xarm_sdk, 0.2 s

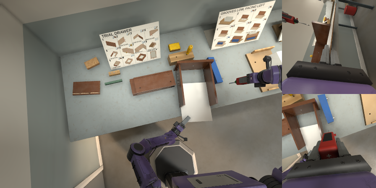R 595 -316 1178, 21 -2 -98, -7 -100 1, 46. L 444 -57 832, 63 -78 1, 1 0 -100, 7. Base. Camera 375 290 2008, 24 -1 -97, -11 -99 -1
right.set_servo_cartesian([594.6, -315.7, 1178.3, 179.6, -12.3, -4.1])
right.set_gripper_position(418)
left.set_servo_cartesian([443.8, -57.0, 831.6, -89.7, 0.5, -141.0])
left.set_gripper_position(63)
base.move(0.0, 0.0, 0.0)

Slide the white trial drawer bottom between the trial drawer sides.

right.set_servo_cartesian([594.0, -315.4, 1179.6, 179.5, -12.4, -4.1])
right.set_gripper_position(328)
left.set_servo_cartesian([444.0, -57.1, 832.4, -89.7, 0.4, -141.0])
left.set_gripper_position(199)
base.move(-0.1, 0.0, 0.0)
